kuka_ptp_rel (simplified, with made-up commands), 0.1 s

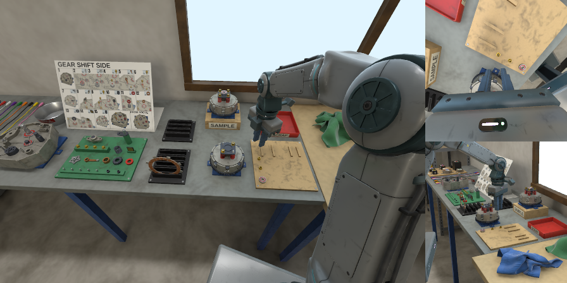R joints -10 21 16 102 -6 58 68, 506 189 120, -1 0 -100, -64 -77 0, 21. Torso joints 425. Base. Head 21 46. Camera -2 178 617, 65 24 -72, 35 -94 0

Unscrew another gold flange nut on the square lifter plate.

PTP_REL {A1 -2.98, A2 -0.08, A3 -1.28, A4 -0.31, A5 0.54, A6 0.16, A7 12.21}
